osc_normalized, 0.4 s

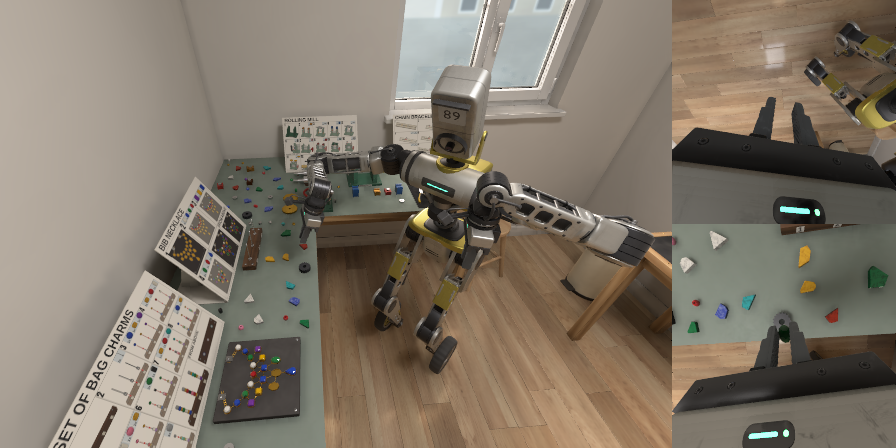R 449 -304 148, 28 -19 -94, -55 -83 0, 16. L 340 214 318, 0 -1 -100, -87 -49 1, 24. Base. Camera 960 359 877, -56 -54 -63, -69 72 -1

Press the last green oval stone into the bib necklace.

[0.000, 0.000, 0.000, 0.000, 0.000, 0.000, 0.87, 0.001, -0.005, 0.000, 0.000, 0.000, 0.000, 0.56, 0.000, 0.000, 0.110]
